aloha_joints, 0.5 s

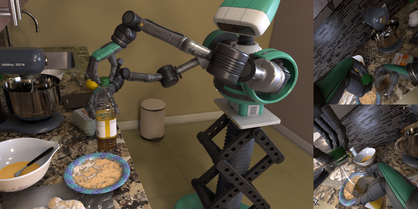R joints 58 14 -45 75 -114 43 -130, 622 107 145, -9 88 -47, 99 10 0, 69, tips 14 -3 125, 21 81 125, 5 81 126, -13 80 121, -27 79 109. L joints 117 31 -93 77 81 -77 45, 616 111 277, -1 1 -100, -100 4 1, 28, tips 16 -24 124, 21 -67 125, 4 -68 125, -12 -62 122, -28 -64 109. Torso joints 287. Camera 650 1053 611, -22 -88 -42, -98 22 5
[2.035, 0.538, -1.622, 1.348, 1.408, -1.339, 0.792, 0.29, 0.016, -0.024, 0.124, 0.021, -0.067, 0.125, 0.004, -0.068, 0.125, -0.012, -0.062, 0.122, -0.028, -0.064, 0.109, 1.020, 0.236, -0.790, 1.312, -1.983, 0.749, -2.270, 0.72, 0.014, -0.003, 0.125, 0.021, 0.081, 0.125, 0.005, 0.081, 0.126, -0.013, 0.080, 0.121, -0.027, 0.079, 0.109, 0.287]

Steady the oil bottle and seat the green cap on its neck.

[1.850, 0.494, -1.362, 0.984, 1.889, -1.382, -0.563, 0.14, 0.017, -0.049, 0.116, 0.020, -0.052, 0.120, 0.005, -0.058, 0.122, -0.012, -0.063, 0.122, -0.028, -0.065, 0.109, 1.019, 0.233, -0.791, 1.304, -1.977, 0.747, -2.279, 0.56, 0.013, 0.016, 0.128, 0.020, 0.064, 0.122, 0.005, 0.073, 0.124, -0.012, 0.076, 0.121, -0.027, 0.078, 0.109, 0.288]
